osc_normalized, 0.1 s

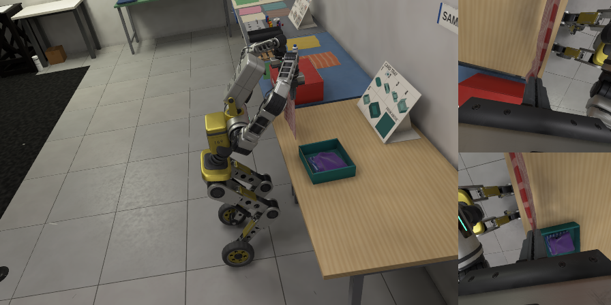R 345 -46 1092, 0 4 -100, 100 3 0, 2. L 338 191 1092, 0 -3 -100, -100 -3 0, 2. Base. Camera 10 -1656 2006, -2 80 -59, 98 -9 -15

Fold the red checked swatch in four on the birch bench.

[0.000, 0.000, 0.000, 0.000, 0.000, 0.000, 1.00, 0.000, 0.000, 0.000, 0.000, 0.000, 0.000, 1.00, 0.000, 0.000, 0.000]
